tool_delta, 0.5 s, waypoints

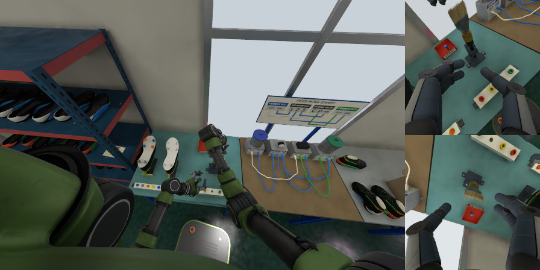R 94 735 434, 0 100 1, -92 0 -38, 79, tips 0 -49 145, 12 47 146, -12 48 146. L -1 812 300, 47 57 67, 62 32 -71, 29, tips 0 24 146, 12 -22 146, -12 -22 146. Base. Camera 1023, 0 79 61, 100 0 0

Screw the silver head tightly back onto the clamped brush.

R555507452500501500501t500500499i500501500m500500500 L500500500501499500501t500500500i500499500m500500500 B499500500
